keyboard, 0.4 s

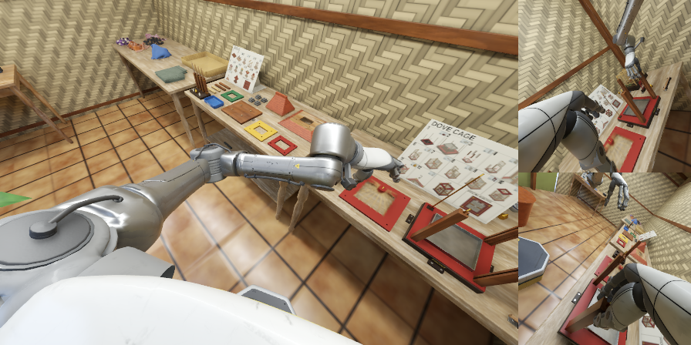R 756 498 96, 3 100 -2, -68 3 73, 23, tips 15 30 137, 26 69 136, 6 69 136, -11 82 132. L 328 407 300, 34 94 4, -93 34 -11, 104, tips 9 10 133, 25 -112 135, 6 -113 135, -11 -113 131. Base. Camera 734, 0 77 64, 100 0 0

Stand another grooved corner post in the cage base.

R> z16 thumb -1 -9 -2 index -1 8 -1 middle 0 11 -1 ring 0 11 0
